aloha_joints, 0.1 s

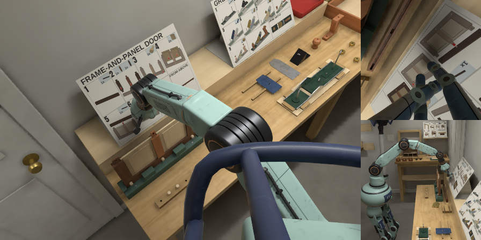R joints -23 43 69 -3 40 -3, 668 275 1052, 38 15 -91, 81 42 40, 31, tips 0 32 131, 14 13 155, -17 9 156. Torso joints 322. Base. Camera 26 263 1890, 56 -11 -82, -32 -94 -10
[-0.395, 0.753, 1.206, -0.046, 0.705, -0.053, 0.22, 0.000, 0.032, 0.131, 0.014, 0.013, 0.155, -0.017, 0.009, 0.156, 0.322, 0.000, 0.000, 0.000]

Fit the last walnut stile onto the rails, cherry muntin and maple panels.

[-0.395, 0.754, 1.205, -0.046, 0.705, -0.054, 0.17, 0.000, 0.024, 0.137, 0.012, 0.012, 0.155, -0.016, 0.008, 0.155, 0.322, 0.000, 0.000, 0.000]
